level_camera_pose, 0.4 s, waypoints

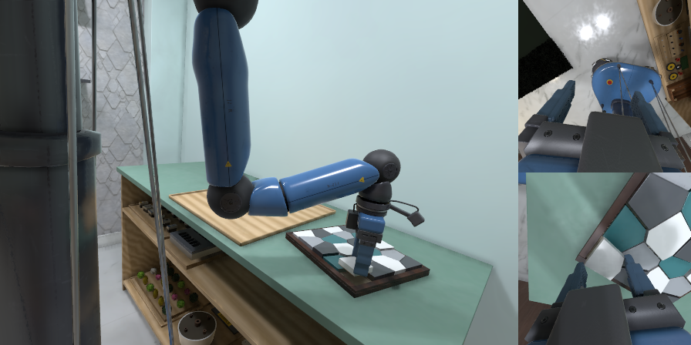R 267 312 552, 0 100 0, 28 0 96, 64. L -532 315 731, 0 100 0, 100 0 6, 94. Base. Camera 1133, 2 23 97, 99 -11 0
R567578388500600500528500596064 L367579433500600500600500506094 B500500500

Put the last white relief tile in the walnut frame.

R568579387500600500527500596055
